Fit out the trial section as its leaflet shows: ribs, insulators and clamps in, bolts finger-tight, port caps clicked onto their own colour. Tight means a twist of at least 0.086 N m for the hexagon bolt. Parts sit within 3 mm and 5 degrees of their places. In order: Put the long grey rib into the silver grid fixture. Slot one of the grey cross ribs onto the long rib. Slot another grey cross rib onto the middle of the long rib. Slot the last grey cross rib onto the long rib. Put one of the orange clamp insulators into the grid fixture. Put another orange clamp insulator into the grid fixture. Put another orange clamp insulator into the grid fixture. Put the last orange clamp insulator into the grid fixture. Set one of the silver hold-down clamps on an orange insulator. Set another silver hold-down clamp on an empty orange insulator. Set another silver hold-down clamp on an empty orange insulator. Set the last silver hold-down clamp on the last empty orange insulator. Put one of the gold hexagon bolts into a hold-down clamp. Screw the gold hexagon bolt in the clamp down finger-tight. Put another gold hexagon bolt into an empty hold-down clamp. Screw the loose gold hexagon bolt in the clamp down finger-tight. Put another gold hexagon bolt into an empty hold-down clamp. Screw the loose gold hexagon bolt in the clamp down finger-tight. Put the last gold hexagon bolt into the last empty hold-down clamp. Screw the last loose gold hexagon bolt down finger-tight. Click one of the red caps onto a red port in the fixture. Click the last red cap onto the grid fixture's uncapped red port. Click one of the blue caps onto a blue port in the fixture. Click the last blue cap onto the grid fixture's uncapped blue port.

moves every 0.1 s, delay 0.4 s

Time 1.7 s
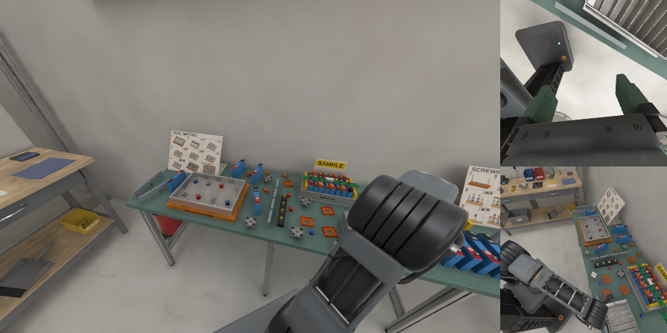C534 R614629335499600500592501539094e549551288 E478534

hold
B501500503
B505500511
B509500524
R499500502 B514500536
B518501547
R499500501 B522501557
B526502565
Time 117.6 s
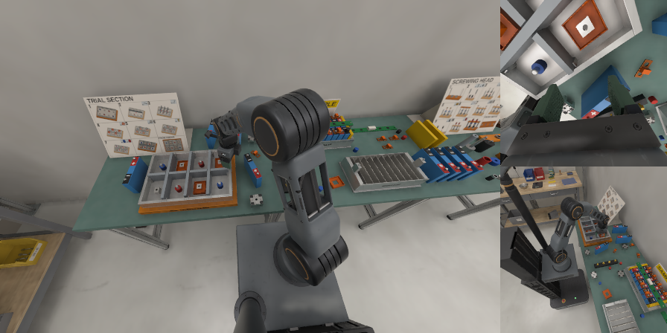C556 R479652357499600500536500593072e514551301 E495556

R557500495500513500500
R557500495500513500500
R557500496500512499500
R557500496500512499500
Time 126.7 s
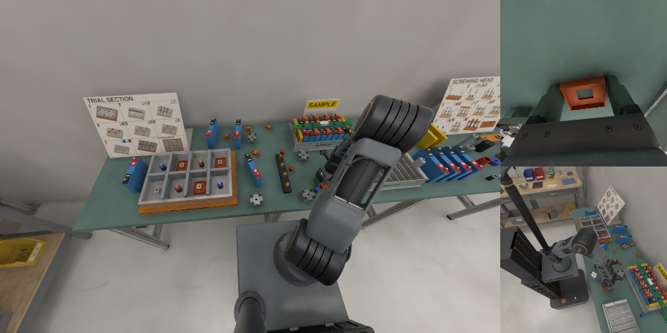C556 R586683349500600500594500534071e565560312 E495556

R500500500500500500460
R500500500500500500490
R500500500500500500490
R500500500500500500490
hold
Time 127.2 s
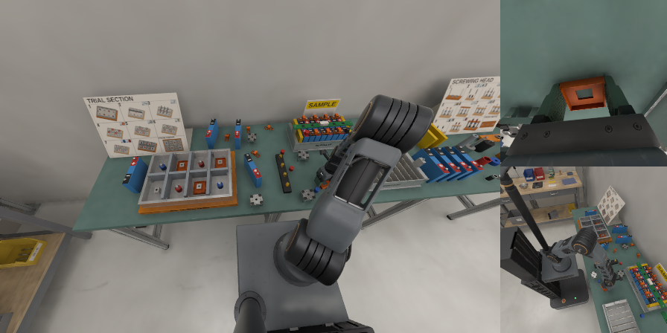C556 R586683349500600500594500534061e565560312 E495556

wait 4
R500490500
R500477500
R500463500
R499454500
R494448500500502500500
R487450499500504500500
R471462497500508500500
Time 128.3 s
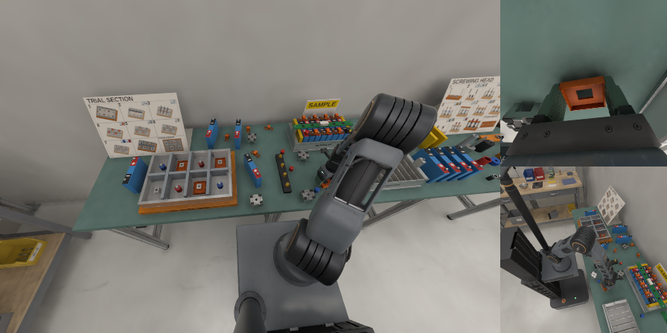C556 R586679349500600500594500534061e563558309 E495556

R456477496500512500500
R447489495500514500500
R444496495500515501500
R444500495500515501500
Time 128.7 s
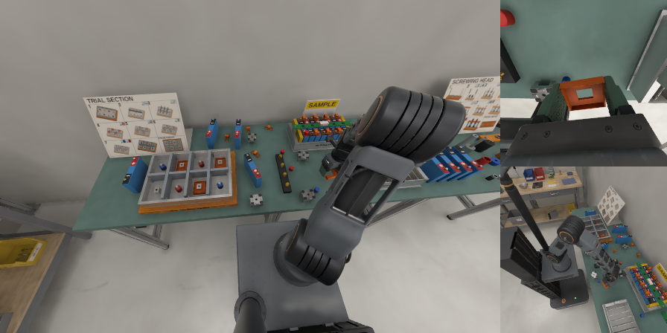C556 R584658349500600500595500531061e555548297 E495556

R444501495500516501500
R444501495500516501500
R443500495500515501500
R443500494500515501500
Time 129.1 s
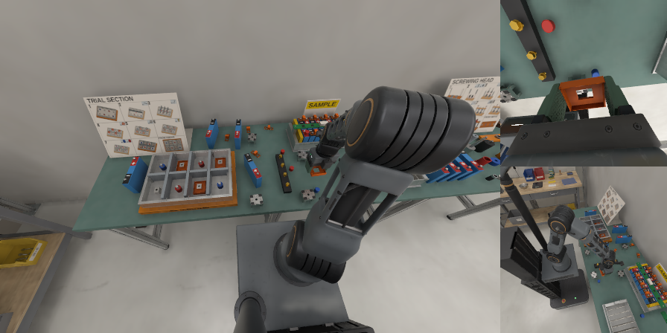C556 R564652347501600501599499513061e545542289 E495556

R443501494500516501500
R443501495500516501500
R443501495500515501500
R443501495500515501500
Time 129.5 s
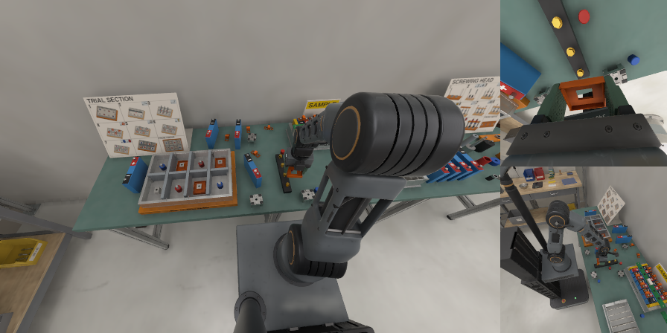C556 R540652345501600500600499491061e538541285 E495556

R444501495500516502500
R443500495500516502500
R443501495500516501500
R443501495500515501500
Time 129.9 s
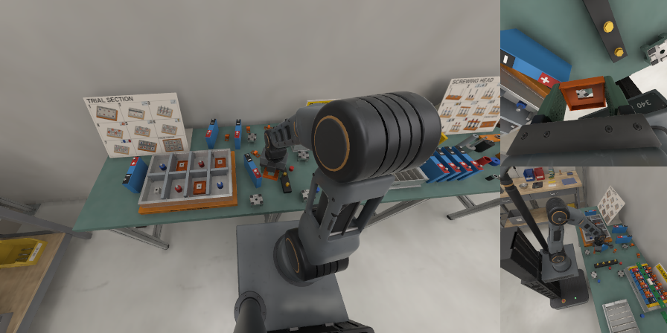C556 R517652342502600500595498469061e532541285 E495556

R443501495500515501500
R444500495500516501500
R443501495499516501500
R443501495499515501500
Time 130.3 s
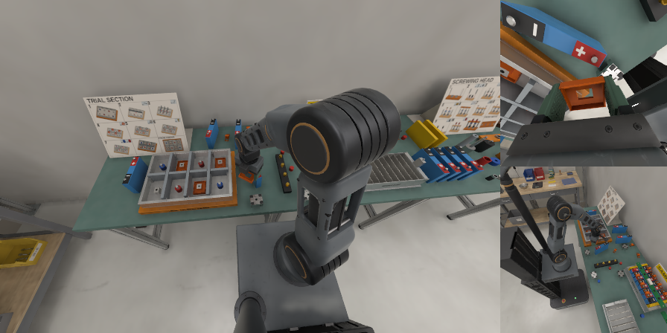C556 R494652340501600501585499448061e524542287 E495556

R443501495500515500500
R443501494500516500500
R443501494500516501500
R443501495500515501500
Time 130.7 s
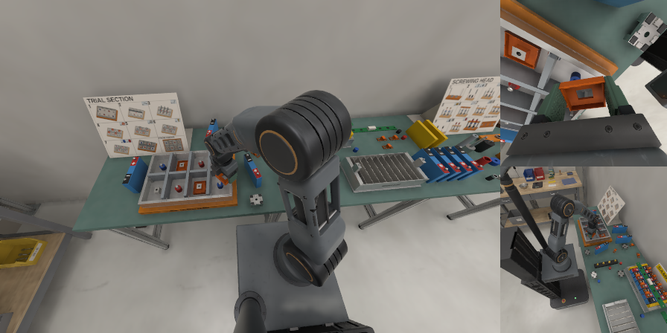C556 R470652337501600500572499430061e514546290 E495556

R443501495500515501500
R443501495500516501500
R444501495500516501500
R444502495500515500500
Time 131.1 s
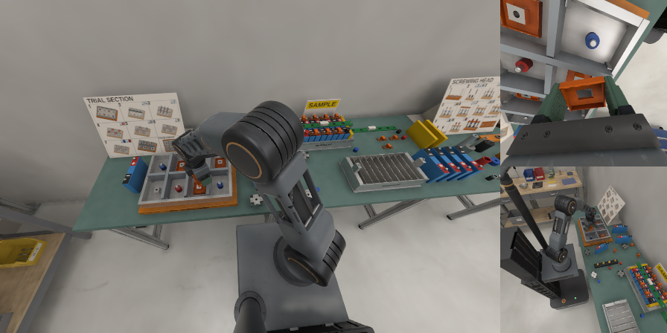C556 R447652334502600500554499416061e501553293 E495556

R444504495500515500500
R447512495500515501500
R453520496500513501500
R468527497500509501500
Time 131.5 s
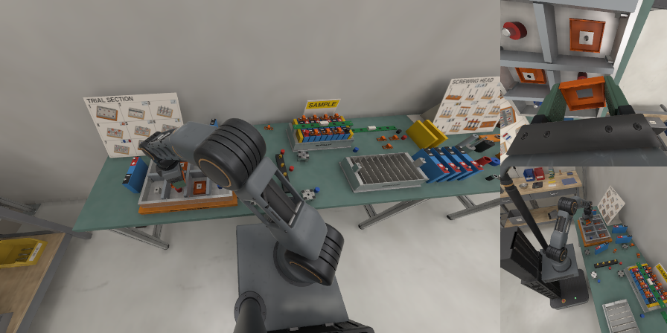C556 R423652332501600499534499406061e488563294 E495556

R483529499
R494525500
R498519500500501500500
R500510500
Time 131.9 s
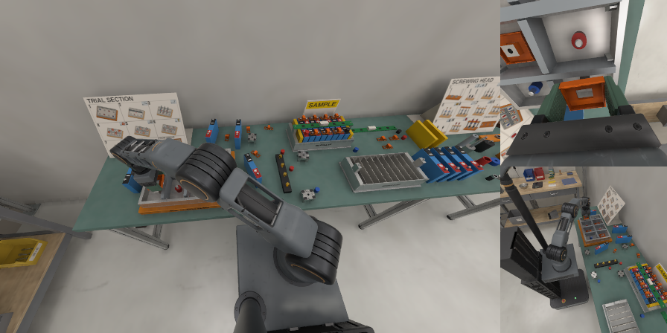C556 R402656330502600499514499401061e474581296 E495556

hold
hold
hold
R500501500
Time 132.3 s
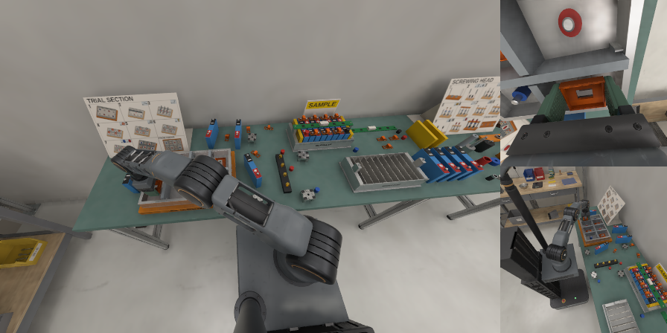C556 R397666329501600499510499401061e470590296 E495556

R500502500500499500500
R500504499
R500505499
R500506500
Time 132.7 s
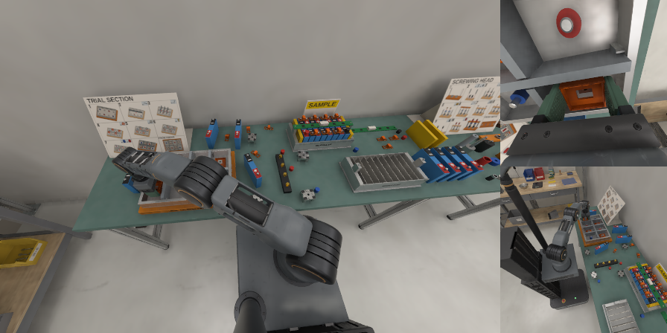C556 R397667329501600499510499401061e470590296 E495556

R500506500
R500506500
R500505500
R500505500
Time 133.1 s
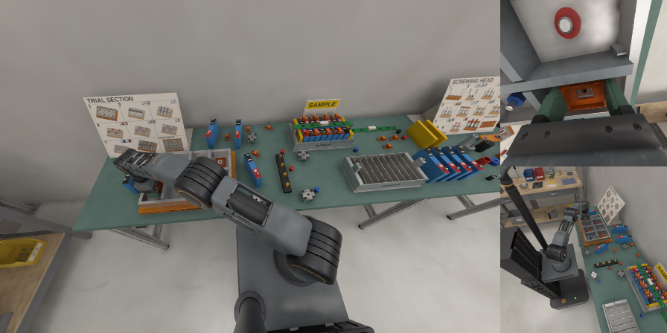C556 R397669329501600499511499401061e470591296 E495556

R500506500
R501506500
R501506500
R500505500
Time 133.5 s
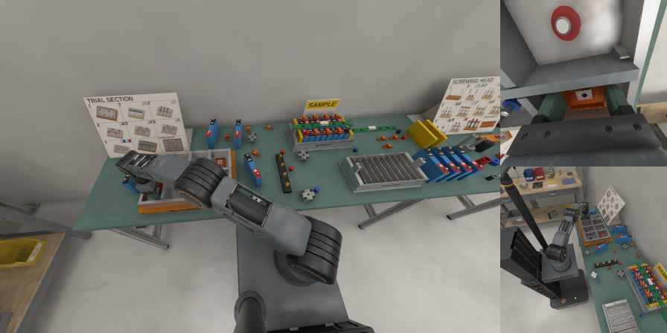C556 R397671329501600499511499401061e470592297 E495556

R500506500
R500504500
hold
R500503500500500500500
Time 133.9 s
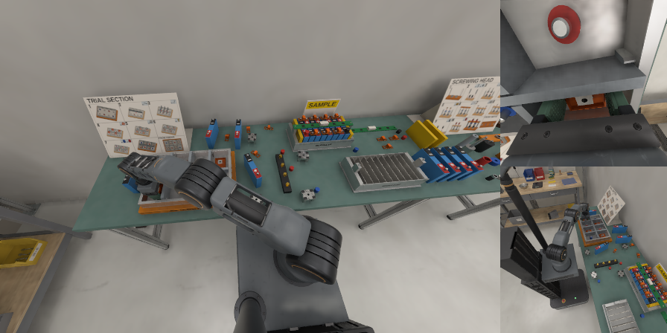C556 R397674329501600499511499401061e469593297 E495556

R500500500
hold
hold
hold
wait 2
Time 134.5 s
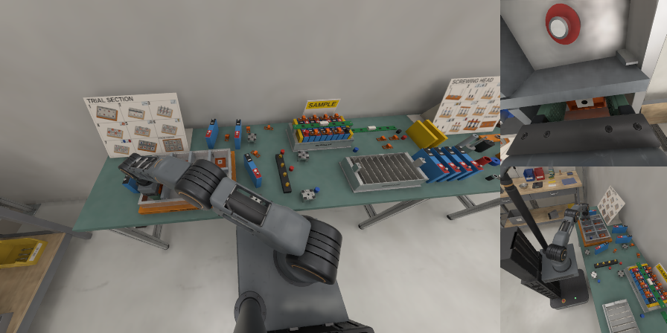C556 R397674329501600499511499401061e469594297 E495556

R500500500500500500510
R500500500500500500508
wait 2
R501496500
R501486500
R501472501500499500500
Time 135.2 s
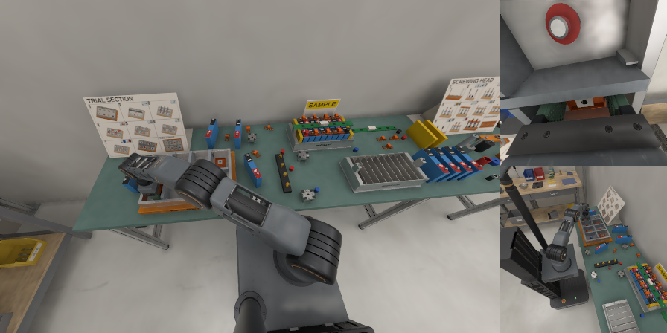C556 R397674329501600499511499401066e469594297 E495556

R504460504500497500500
R511454509500491500500
R523457518500482500500
R533468527500474500500
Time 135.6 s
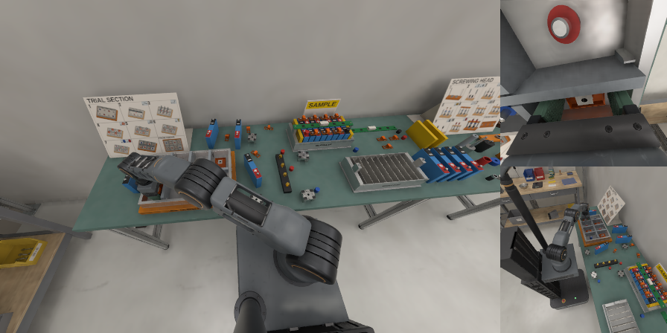C556 R397672329501600499511499401069e470592296 E495556

R539480533500469500500
R542490534500466499500
R543496535500465499500
R543499535500465500500
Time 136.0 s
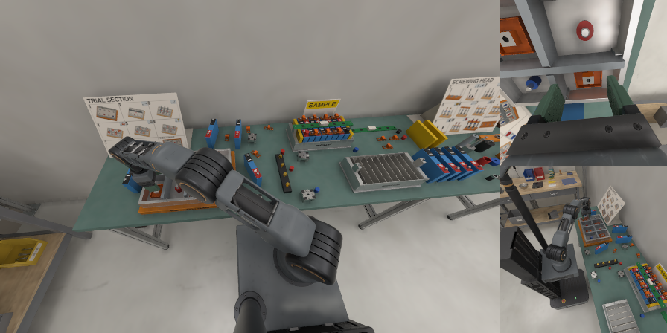C556 R402655333500600500524500403069e475581297 E495556

R542500536501465500500
R542500535501465499500
R542500535500465499500
R543500536500465500500
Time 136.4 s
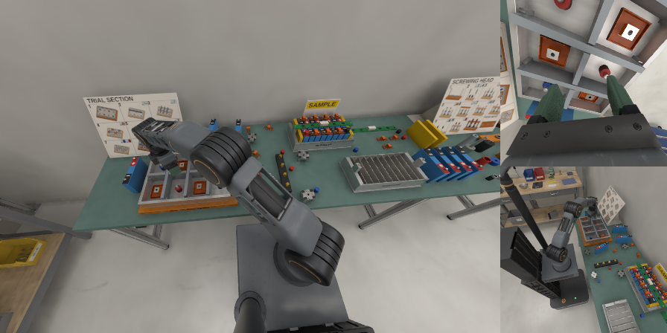C556 R419649347501600500566499425069e485571302 E495556

R543500536500465500500
R543500535500466499500
R543500535500465499500
R543500535501465500500
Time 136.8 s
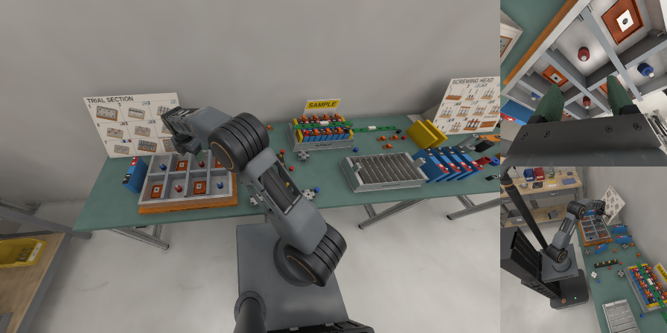C556 R436649362500600500594500467069e493568308 E495556

R542500535501465500500
R542500535500465499500
R542500535500465499500
R543500535500465499500
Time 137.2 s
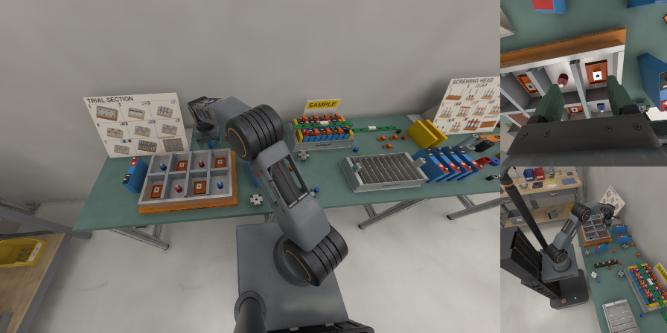C556 R454649377500600500599500517069e501568314 E495556

R543500535500465500500
R542504535500465500500
R542511534501466500500
R539520532501468499500
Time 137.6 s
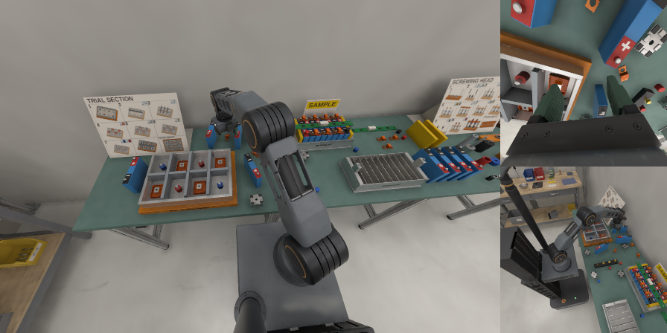C556 R472649392500600500578500563069e509571321 E495556

R532531526500474499500
R521537518500482499500
R511533509501491500500
R503524503501497500500
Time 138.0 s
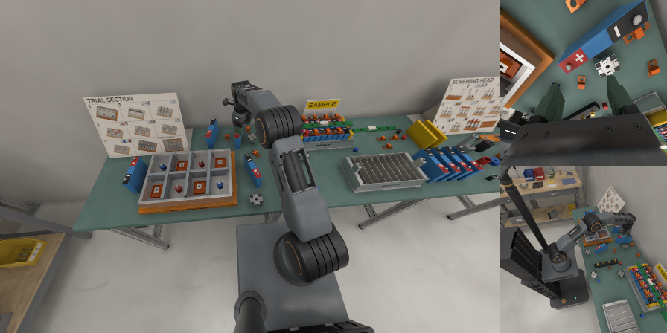C556 R489651407499600500538500593069e516578330 E495556

R500512501
hold
hold
hold
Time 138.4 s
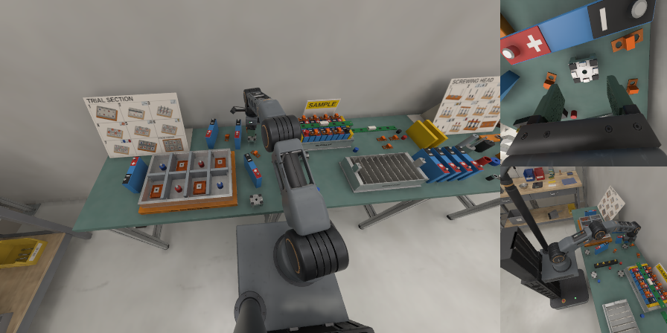C556 R499664415500600500511500599069e520591337 E495556

R500508499
R500517499
R500524499
R500524500
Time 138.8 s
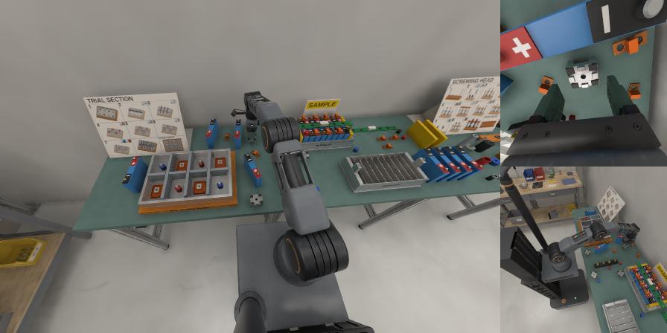C556 R499667416500600500511500599069e520593337 E495556

R500520500
R500515500
R500508500
hold
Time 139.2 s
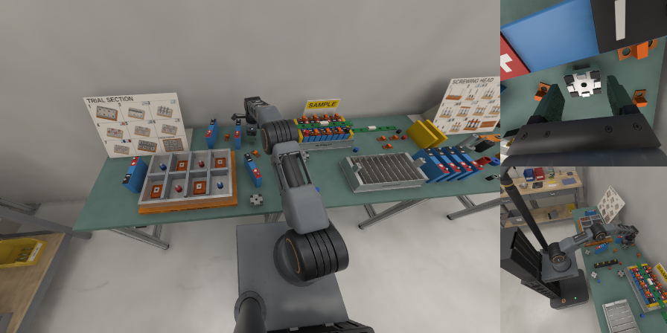C556 R499675416500600500511500599069e519595338 E495556

hold
R500500500500499500460
R500500500500499500460
R500500500500500500460
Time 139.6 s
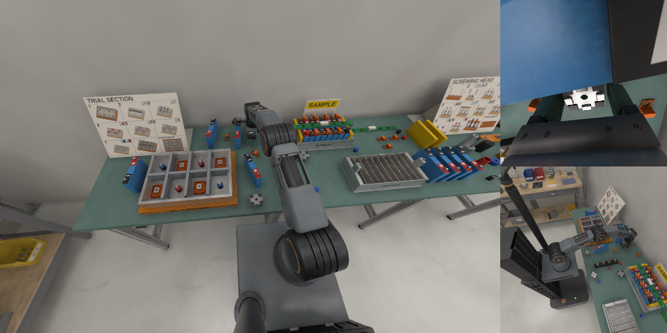C556 R499680416500600500511500599069e519599339 E495556

hold
hold
R500500500500500500460
R500500500500500500490
R500500500500500500490
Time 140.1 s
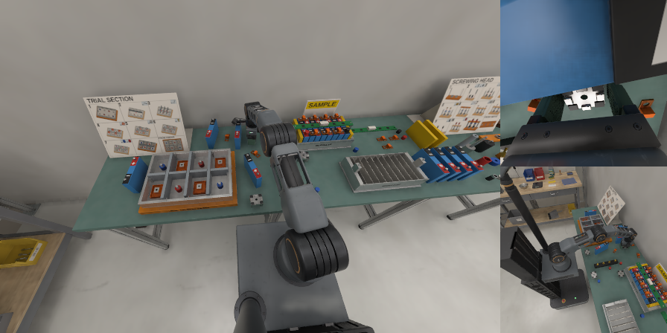C556 R499680416500600500510500599064e519599339 E495556

R500500500500500500490
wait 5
R500489500
R500476500
R500460500
R500452499
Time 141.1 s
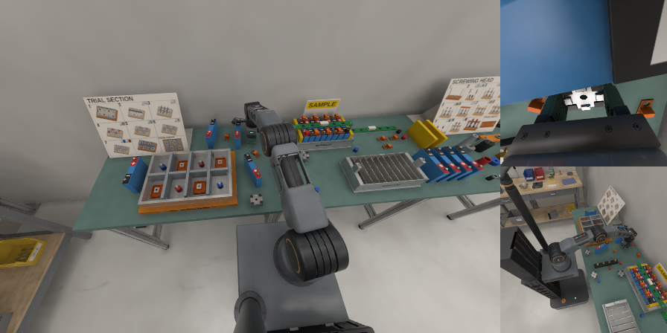C556 R499680416500600500510500599054e519599339 E495556

R496448494
R490450487500498500500
R479463475500496500500
R470477465499495500500
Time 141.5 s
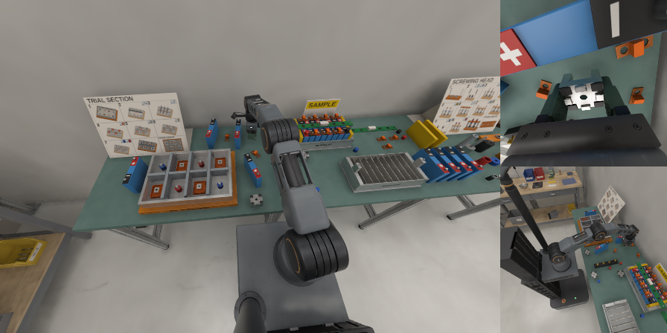C556 R499668416500600500510500599054e519594338 E495556

R465489458499495500500
R464495457500495500500
R464499456500495500500
R464500456499494500500
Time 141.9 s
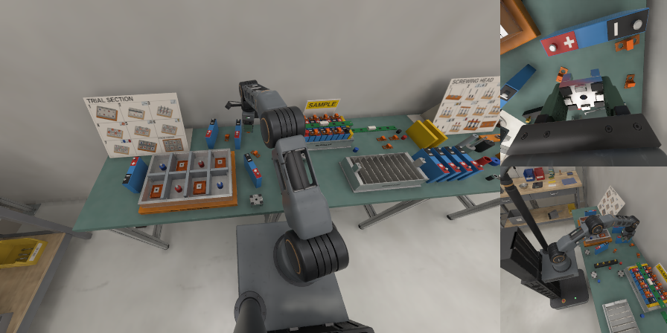C556 R493651408500600501507499600054e518580331 E495556

R464502456499494500500
R464504457500495500500
R466512459500495500500
R470521464500495500500
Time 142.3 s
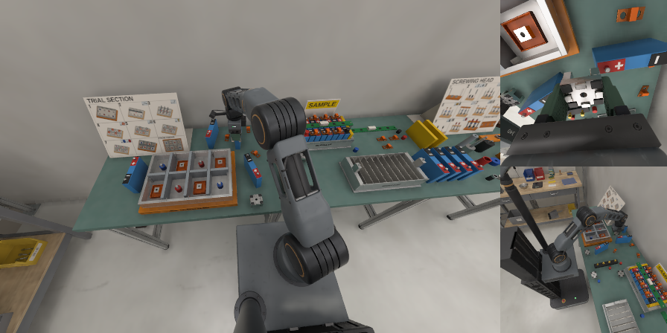C556 R478649390500600501499499600054e513567320 E495556

R481528477
R491529490
R498526497499499501500
R500519499
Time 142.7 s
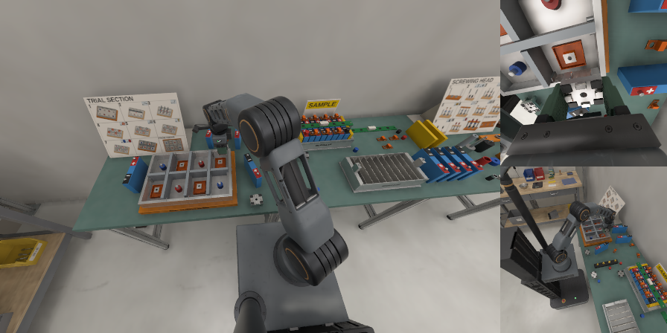C556 R464652372501600501491499600054e507561311 E495556

R501510500
hold
hold
hold
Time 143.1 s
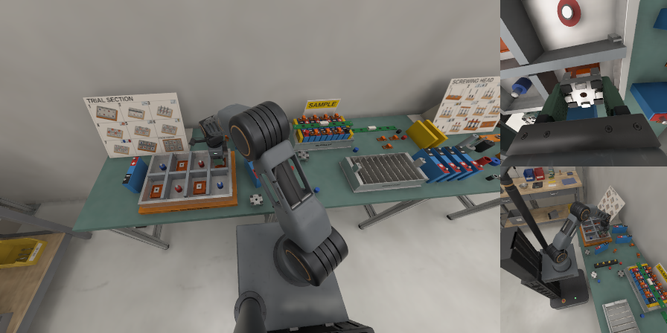C556 R460664367500600500489500599054e502564312 E495556

R500499501
R499500502500501500500
R499502501
R499504500
R500505500
R500505500
